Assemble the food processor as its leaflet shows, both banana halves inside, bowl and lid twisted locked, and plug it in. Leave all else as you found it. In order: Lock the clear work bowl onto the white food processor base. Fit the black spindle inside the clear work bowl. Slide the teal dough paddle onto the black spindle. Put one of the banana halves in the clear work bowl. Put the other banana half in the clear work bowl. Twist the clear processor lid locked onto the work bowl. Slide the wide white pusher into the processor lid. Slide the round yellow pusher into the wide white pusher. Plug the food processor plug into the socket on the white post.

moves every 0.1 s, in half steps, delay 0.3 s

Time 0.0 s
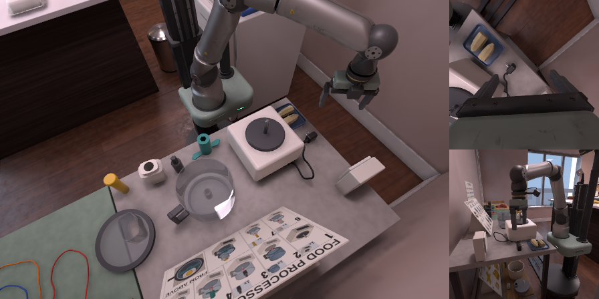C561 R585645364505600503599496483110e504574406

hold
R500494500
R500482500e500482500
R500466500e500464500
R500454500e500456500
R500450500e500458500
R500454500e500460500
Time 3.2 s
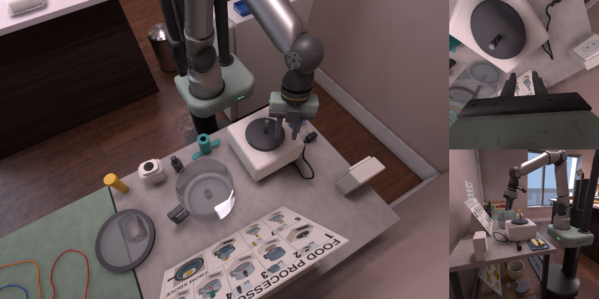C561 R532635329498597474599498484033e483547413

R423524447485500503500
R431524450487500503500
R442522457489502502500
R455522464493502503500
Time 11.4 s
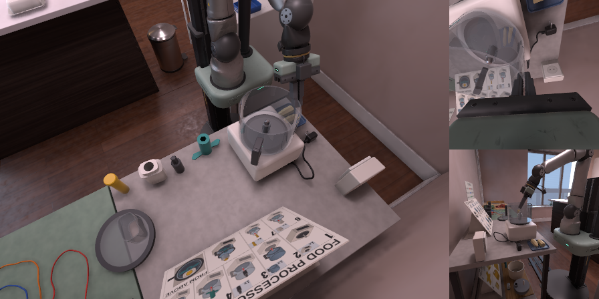C561 R545628354513588454595502532004e490545451

R500500473500536502500
R498500473500536502500
R495500474500536502500
R493500474500536502500
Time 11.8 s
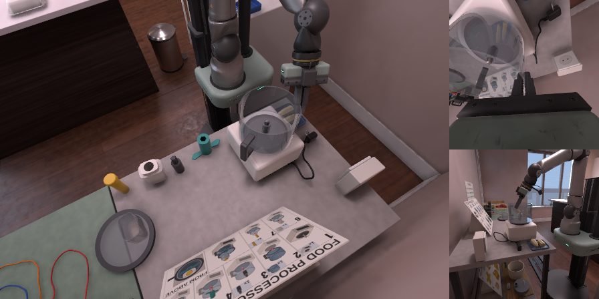C561 R546628347499588452600502501004e495545444

R492500478500532502500
R492500480500528502500
R493500484500524502500
R495500487500518502500
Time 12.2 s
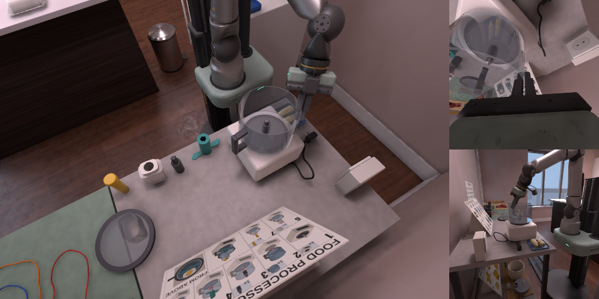C561 R545629341486588454597502474004e499545435

R497498493500510502500
R497496495
R497494495
R497490495
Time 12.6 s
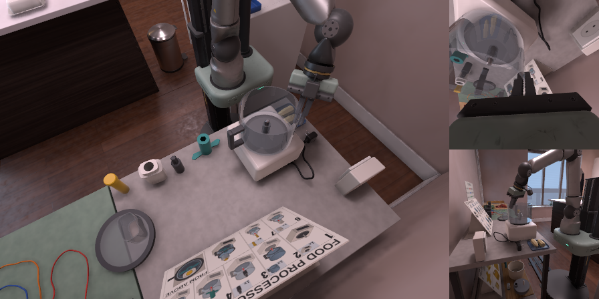C561 R543629339480588456592501460004e502546430

hold
hold
R500498500498500502500
hold
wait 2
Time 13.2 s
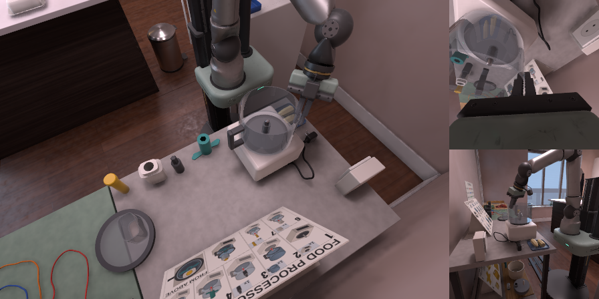C561 R543629339480588456592501460004e502546430

R500498500498500502500
hold
hold
hold
R500500500502502500526
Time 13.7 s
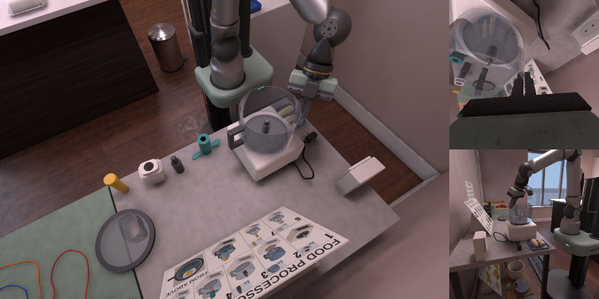C561 R544629339481587455592500461003e501546431

hold
hold
hold
hold
hold
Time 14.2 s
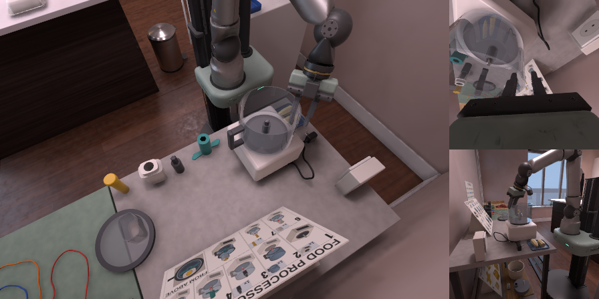C561 R544629339481588456592500460029e501546431

R497472497502504502516
R489444496
R468434495
R446436497
R425450496498500502500
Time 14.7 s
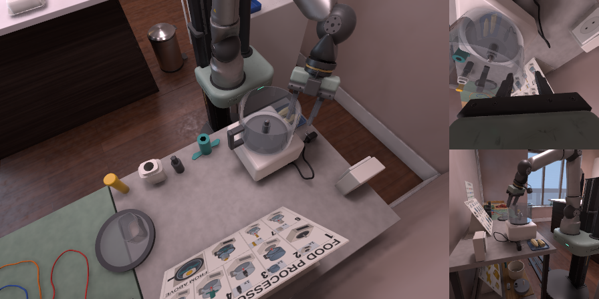C561 R543624338479588457591502459045e501546431

R411468497
R402486497498502502500
R400498497
R400506497
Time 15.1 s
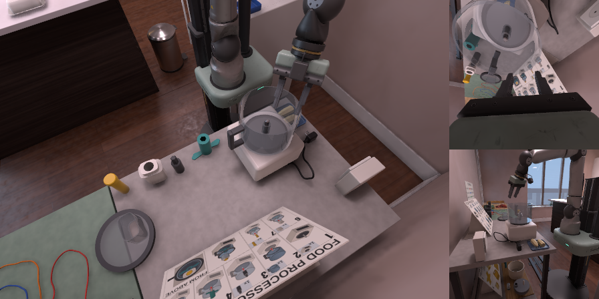C561 R530612338478587456591502459045e497545438

R400512497498500502500
R402520499
R404524498498502502500
R405530496498502502500
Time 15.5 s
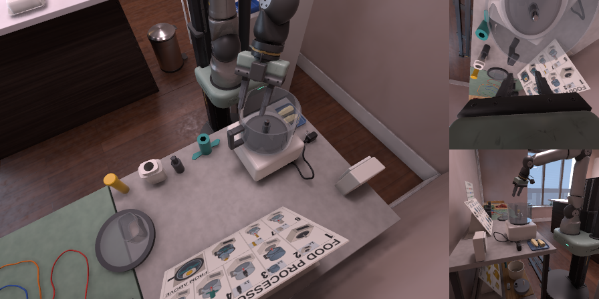C561 R507612337478587455591502458045e493545447

R406534498498500502500
R408540499498500502500
R413544498498502502500
R415550498498502502500
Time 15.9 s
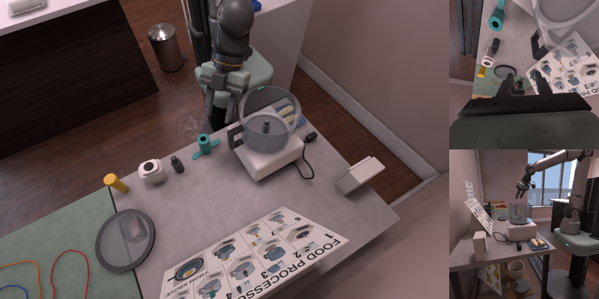C561 R486618337477586454591502458045e491545451

R418556499
R425564498498500502500
R431570497
R443570498498500502500
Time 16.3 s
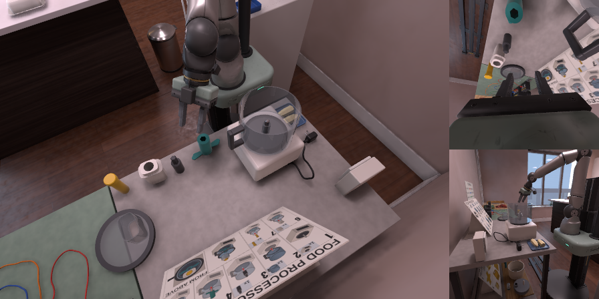C561 R466629336476585453590501457045e490545448

R457568499
R473562500498502502500
R482554500
R490544500
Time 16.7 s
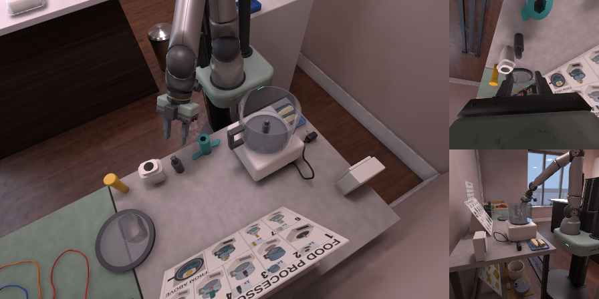C561 R452644336475584451590502457045e490545438

R496534499
R500518500
hold
hold
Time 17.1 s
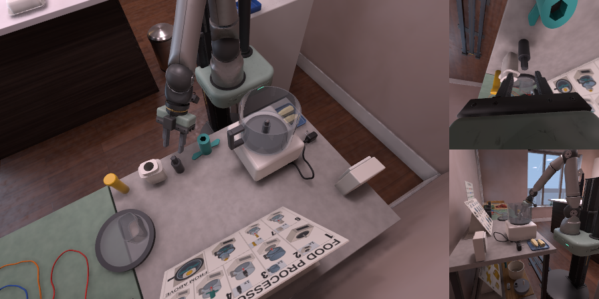C561 R448655336475583451590502456045e490546427

hold
R499516494498498498500
R496534489497496497500
R493540484
R492536482
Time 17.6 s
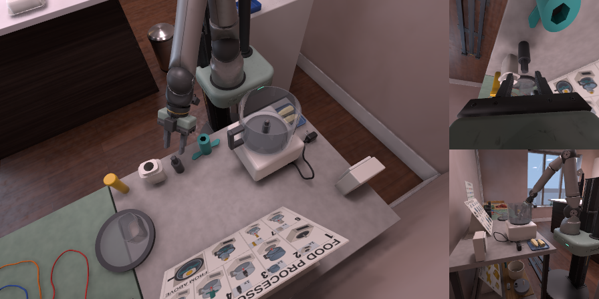C561 R449657336475583451590502456045e490546426

R494530480
R495522487
R497512493
R498504498
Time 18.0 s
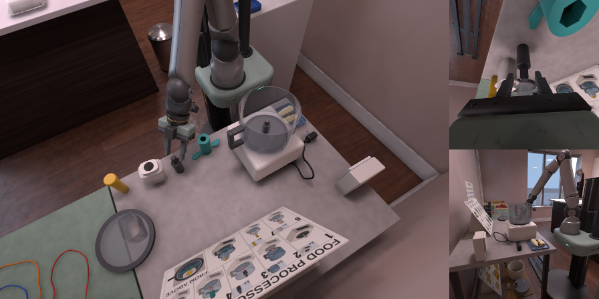C561 R447665332476583449591500458045e486549417

hold
hold
R500500500500500500460
R500500500500500500460
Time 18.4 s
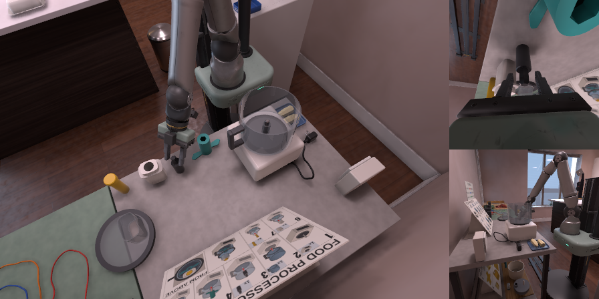C561 R446668331476583449591500458045e484550413

R500500500500500500460
R500500500500500500482
hold
hold
hold
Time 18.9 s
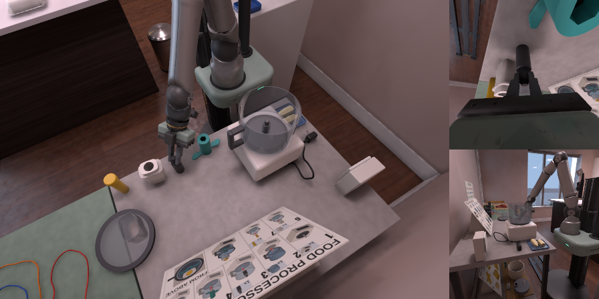C561 R446668331476583449591500458018e484550413

hold
R502474500500498500500
R506446501500494500500
R516424503500490500500
R528412504500486500500
R540406506500482500500
R547408508500480500500
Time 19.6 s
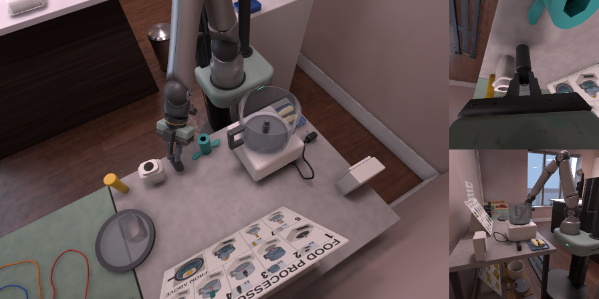C561 R447662331477583449592500460018e485548418

R555412510500478500500
R561414511500476500500
R563416511500476498500
R565418514500476498500
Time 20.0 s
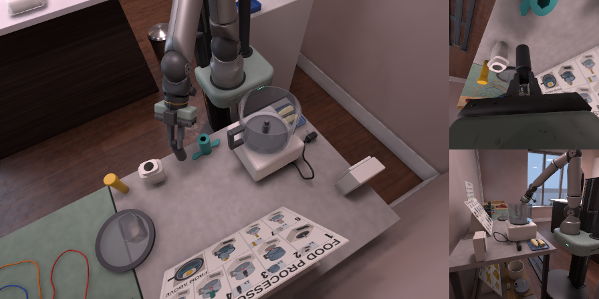C561 R455642332484583446596500472018e491545436

R570420515500476500500
R575424514500476500500
R577428514500476500500
R578430517500474498500
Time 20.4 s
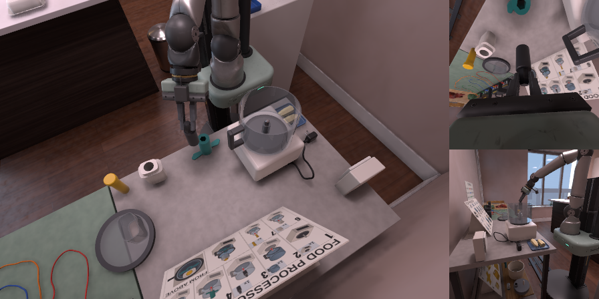C561 R467625335493583444599500488018e495545450

R582434518500474498500
R586440516500476500500
R592450520500476500500
R593462522500476500500e503504517
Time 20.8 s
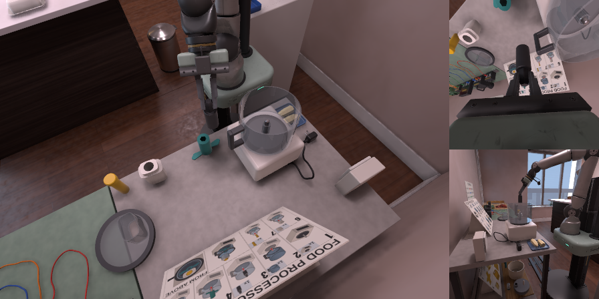C561 R486606339505583444600500509018e497547460

R596486521500476498500e497502512
R596512521500478498500e491502506
R574542518500480500500
R550566513500484500500
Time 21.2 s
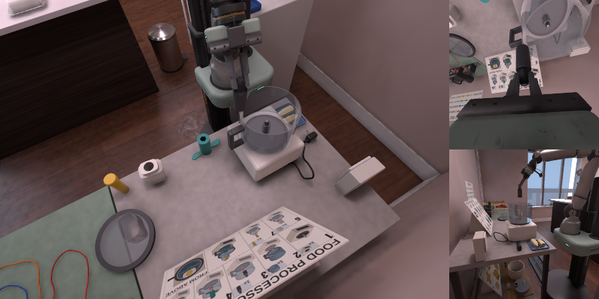C561 R506595343515583446596500527018e497548465

R529570506500486498500
R514562503500488500500
R504550501500492500500
R502538500500494500500
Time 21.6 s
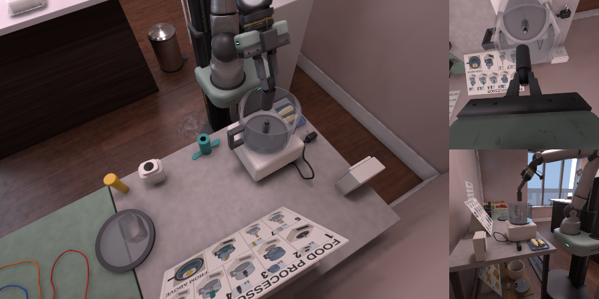C561 R523603347523583449591500541018e495548466

R500520502
hold
hold
hold
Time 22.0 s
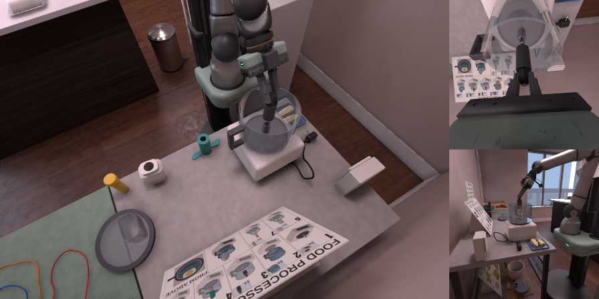C561 R525615347527583451588500548018e493547463

R500514500
R502530500498500500500
R502536500
R500536502
